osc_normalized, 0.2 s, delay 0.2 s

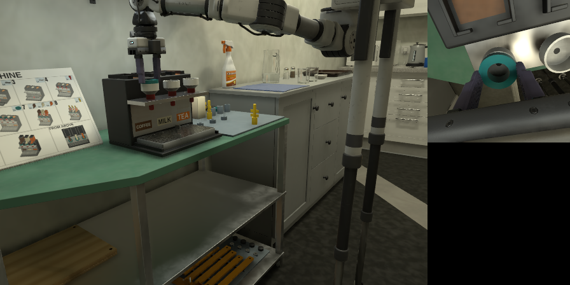R 642 515 1031, 0 0 -100, 0 -100 0, 51. Base. Camera -147 1172 1103, 61 -74 -27, -78 -63 -3

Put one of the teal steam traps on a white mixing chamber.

[0.000, 0.000, 0.000, 0.000, 0.000, 0.000, -0.23, 0.000, 0.000, 0.000]
